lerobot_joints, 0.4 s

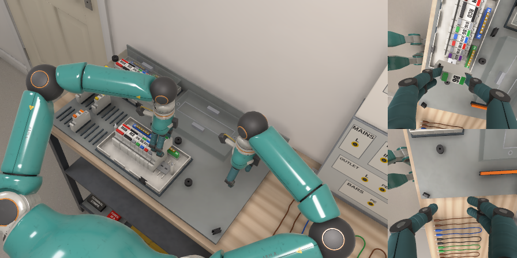R joints 145 89 -89 115 118 -97 73, 431 -254 188, 1 0 -100, 96 -28 1, 55, tips 0 -37 146, 12 36 147, -12 36 147. L joints 149 45 -92 93 -58 87 73, 461 -8 174, 0 1 -100, 100 -5 0, 43, tips 0 29 145, 12 -25 147, -12 -38 147. Torso joints 351. Base. Camera -137 -274 1126, 57 17 -80, 35 -94 6
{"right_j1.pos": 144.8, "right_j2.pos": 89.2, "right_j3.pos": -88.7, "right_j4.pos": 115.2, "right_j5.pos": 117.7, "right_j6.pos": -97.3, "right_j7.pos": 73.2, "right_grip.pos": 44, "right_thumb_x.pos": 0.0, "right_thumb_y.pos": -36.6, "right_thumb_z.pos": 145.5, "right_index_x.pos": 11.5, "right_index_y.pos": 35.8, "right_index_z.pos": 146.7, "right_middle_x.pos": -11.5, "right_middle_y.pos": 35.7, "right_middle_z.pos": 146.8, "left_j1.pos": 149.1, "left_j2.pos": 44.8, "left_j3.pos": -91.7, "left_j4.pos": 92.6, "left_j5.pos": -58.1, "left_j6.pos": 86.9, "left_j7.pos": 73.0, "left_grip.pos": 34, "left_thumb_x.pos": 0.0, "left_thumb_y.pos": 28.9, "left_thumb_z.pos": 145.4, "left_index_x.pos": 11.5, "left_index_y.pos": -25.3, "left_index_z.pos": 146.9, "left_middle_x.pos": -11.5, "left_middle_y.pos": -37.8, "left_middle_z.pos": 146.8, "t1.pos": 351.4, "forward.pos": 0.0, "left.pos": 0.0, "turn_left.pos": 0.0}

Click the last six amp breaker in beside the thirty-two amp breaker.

{"right_j1.pos": 144.8, "right_j2.pos": 89.2, "right_j3.pos": -88.7, "right_j4.pos": 115.2, "right_j5.pos": 117.7, "right_j6.pos": -97.3, "right_j7.pos": 73.2, "right_grip.pos": 44, "right_thumb_x.pos": 0.0, "right_thumb_y.pos": -36.0, "right_thumb_z.pos": 145.1, "right_index_x.pos": 11.5, "right_index_y.pos": 36.1, "right_index_z.pos": 146.7, "right_middle_x.pos": -11.5, "right_middle_y.pos": 36.0, "right_middle_z.pos": 146.8, "left_j1.pos": 144.8, "left_j2.pos": 44.3, "left_j3.pos": -93.6, "left_j4.pos": 97.0, "left_j5.pos": -62.5, "left_j6.pos": 81.1, "left_j7.pos": 75.7, "left_grip.pos": 22, "left_thumb_x.pos": 0.0, "left_thumb_y.pos": 15.7, "left_thumb_z.pos": 141.5, "left_index_x.pos": 11.5, "left_index_y.pos": -5.3, "left_index_z.pos": 139.8, "left_middle_x.pos": -11.5, "left_middle_y.pos": -37.7, "left_middle_z.pos": 146.9, "t1.pos": 351.4, "forward.pos": -0.1, "left.pos": 0.0, "turn_left.pos": 0.0}
